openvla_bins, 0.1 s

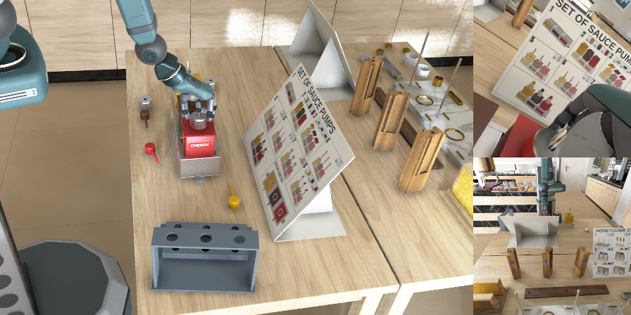R -102 -112 1302, -6 72 70, 100 7 1, 27, tips 17 18 125, 14 76 126, 7 45 69. Base. Camera 1723, 7 -77 -64

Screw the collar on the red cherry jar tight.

128 128 128 128 128 128 83 121 128 128 133 127 128 128 128 128 128 128 128
